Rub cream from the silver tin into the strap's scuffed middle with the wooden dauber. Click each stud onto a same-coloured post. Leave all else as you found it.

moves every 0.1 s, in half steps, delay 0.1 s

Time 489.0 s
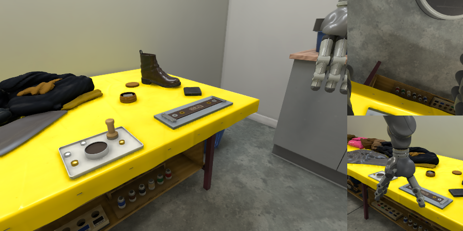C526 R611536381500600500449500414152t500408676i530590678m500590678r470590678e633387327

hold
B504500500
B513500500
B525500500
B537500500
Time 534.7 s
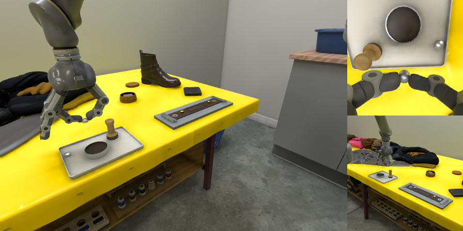C526 R433562373500600500415500448010t500481658i530603672m500515660r470603672e501427345

R580486549500536500500
R582496549500536500500
R584500548499536498500
R584500551499536498500
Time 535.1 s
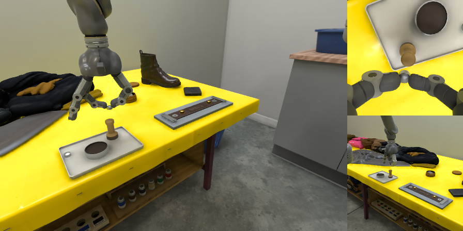C526 R452558385500600500403500478010t500481658i530601674m500515660r470601674e511416350

R584500551499538498500
R582502549499538498500
R582504549500536500500
R582508549500536500500
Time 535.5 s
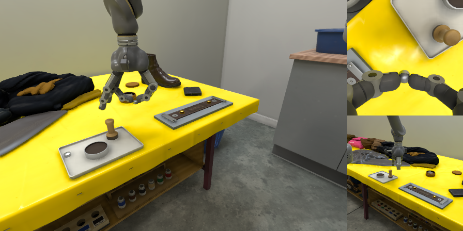C526 R468558394500600500400500503010t500481658i530601674m500515660r470601674e517413354

R582514549500536500500
R581522547502536499500
R574532545502536499500
R569542541499536498500e512526531
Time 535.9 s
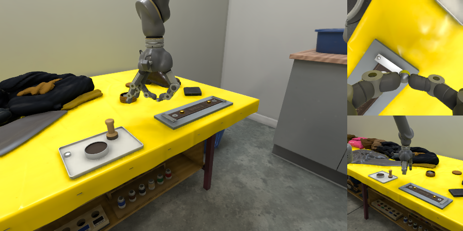C526 R487561405500600500405500531010t500481658i530601674m500515660r470601674e524412361

R554552530499532498500e504534529
R535554521501528502500e499536526
R517542510501520502500e495530516
R507528503500512500500e494522509
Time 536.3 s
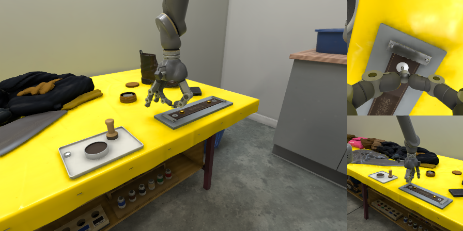C526 R499572412500600500416500554010t500481658i530601674m500515660r470601674e525419367

R500514500
hold
hold
hold
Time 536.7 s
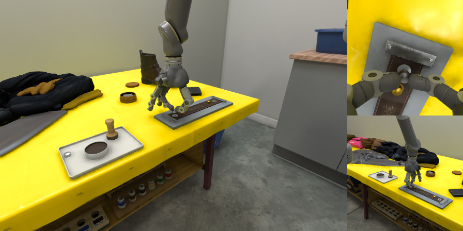C526 R499576413500600499419500558010t500481658i530601674m500515660r470601674e524422369

R501506502
R503514500
R502516499
R500512500
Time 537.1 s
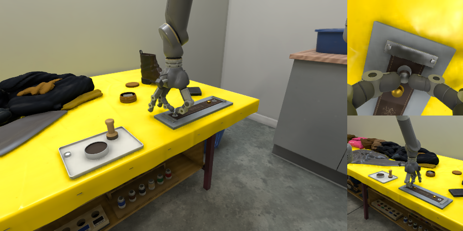C526 R500578413500600500419500558010t500481658i530601674m500515660r470601674e524423369

R500510500
R500510500
R500512500
R500516500
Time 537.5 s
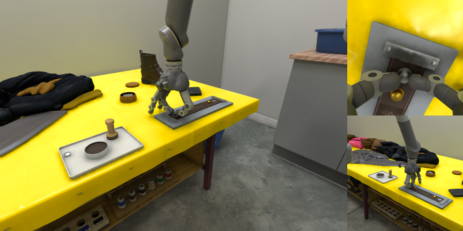C526 R500580413500600500419500558010t500481658i530601674m500515660r470601674e524425370

R500520500
R500524500i500499500m500495500
R500522500m500494499
R500520500500500500500
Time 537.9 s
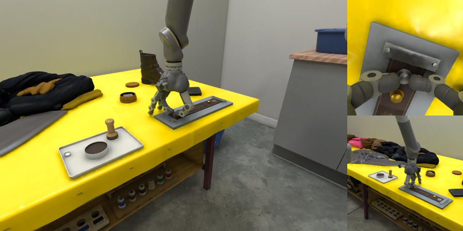C526 R500580413500600500419500558011t500481657i530600674m500515658r470601674e524426370

hold
hold
R500508500t500502500m500497500
R500498500t500500501m500499500
R500496500t500498500m500501500
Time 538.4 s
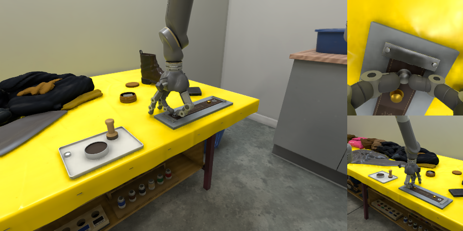C526 R500580413500600500419500558011t500481657i530600674m500515659r470601674e524425370

Rt500497499m500503499
Rm500504499
R500498500t500498500i500506497m500504500r500506497
Rt500498501i500515491m500504502r500514491
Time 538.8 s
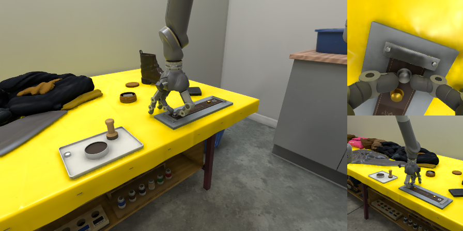C526 R500580413500600500419500558016t500478656i530600674m500517658r470601674e524425370

Ri500516490r500515490
R499490498i500516489m500502501r500514490
R495474496500502500500i500512491r500512491
R481456487500504500500i500508493m500501500
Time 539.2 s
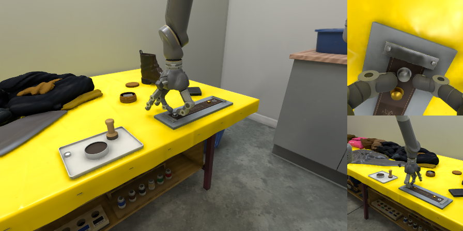C526 R499578413500600500419500558020t500477657i530618663m500521660r470617663e524424370

R461442469500506500500i500505496r500505495
R438442456500506500500
R425454443499506498500r500502498
R416470438499506498500r500505496
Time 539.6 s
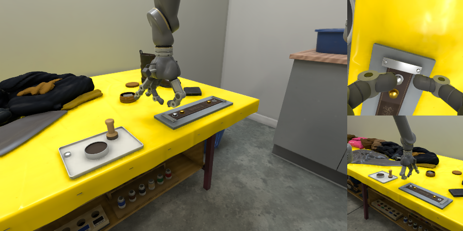C526 R489566405499600500422499562021t500477657i530625657m500521660r470620661e521415361

R410480437500508500500r500505496
R413486437500508500500
R412492436500506500500
R412496436500506500500
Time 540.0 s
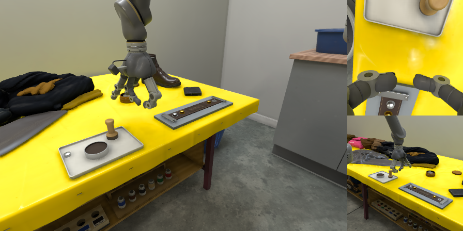C526 R470562391500600500425500567021t500477657i530625657m500521660r470624658e512414348

R412500436500508500500
R412504436500508500500
R412506436500506500500
R413512437500506500500
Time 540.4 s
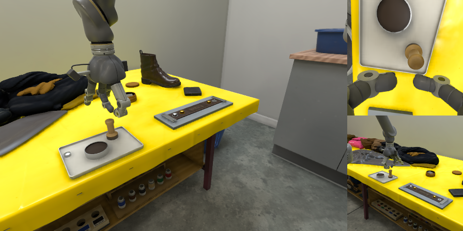C526 R450562377500600500429500571021t500477657i530624657m500521660r470624658e502418337

R413518437500506500500
R417526439500508500500
R421538441501508502500
R432550450500506503500
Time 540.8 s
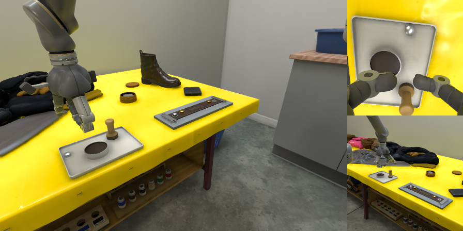C526 R431567363501600500434501575021t500477657i530624657m500521660r470623658e493429327

R451558464500504503500
R470554479501504502500
R487542492
R496524498500502503500
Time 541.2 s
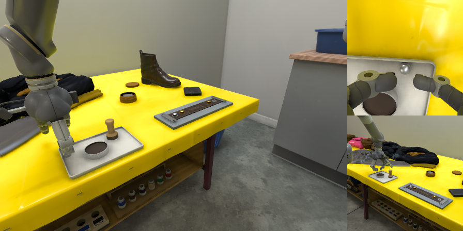C526 R421579356501600500436500577021t500477657i530624657m500521660r470623658e487443322

hold
R501500502
hold
hold
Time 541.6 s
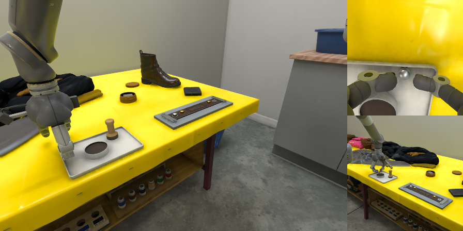C526 R421581356500600500437500577021t500477657i530624657m500521660r470623658e487446322

R501508502t500505500m500495500
R500514503
R500512503
R500506500t500503500m500495500
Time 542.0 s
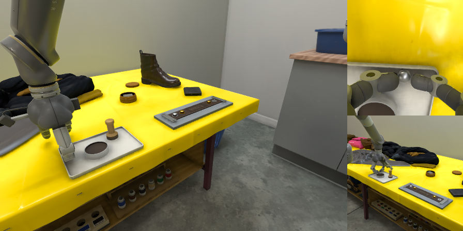C526 R421583356500600500437500577014t500480657i530624657m500517660r470623658e487447323

Rt500503500m500495500
R500502500t500503500
Rt500500499m500499499r500501499
Rt500502498i500497503m500496497r500498502
Ri500493506r500494505
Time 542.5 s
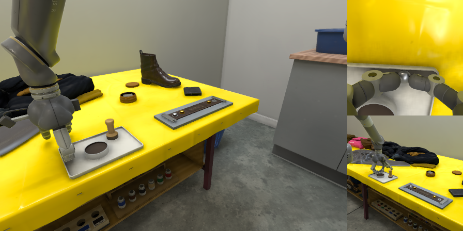C526 R421583356500600500437500577010t500481658i530624657m500515660r470623658e487448323

Rt500503499i500491508m500495498r500492507
R500498500i500492507r500492506
R501486502500506500500i500493505r500495504
R505472504500514500500r500497502
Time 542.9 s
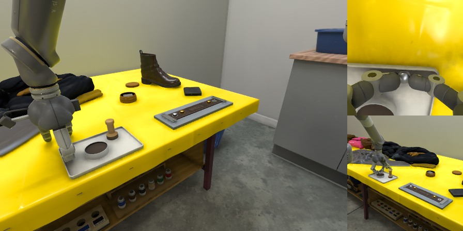C526 R421583356500600500437500577010t500481658i530616664m500515660r470615665e487448323

R514454509500522500500t500503498i500497502r500496503
R525442517500530500500i500494504r500498502
R533440525500536500500i500494504r500497502
R543448533499536498500r500499500
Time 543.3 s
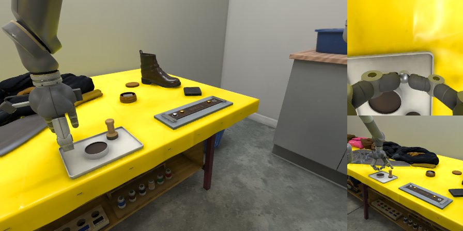C526 R424574358499600500450500587010t500481658i530611668m500514660r470611668e489439322

R551458537499536498500
R555464542500536500500
R558472542500536500500
R560476545500536497500
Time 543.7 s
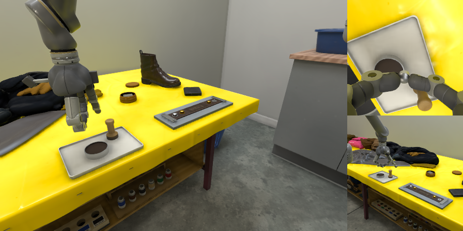C526 R435564366499600500477500597010t500481658i530606671m500514660r470605672e493427323

R560480545499536498500e515474507
R560484545499536498500e514478509
R562486544499536498500
R561488547500536500500
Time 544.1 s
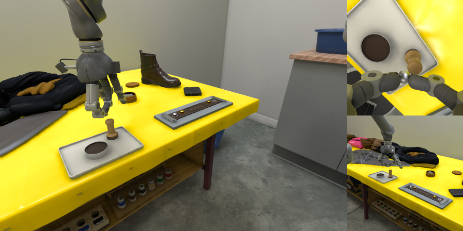C526 R450559377500600500508500600010t500481658i530606671m500514660r470604673e497419326

R563490546502536499500
R563492546500536497500
R562494544499536498500
R561494547500536500500
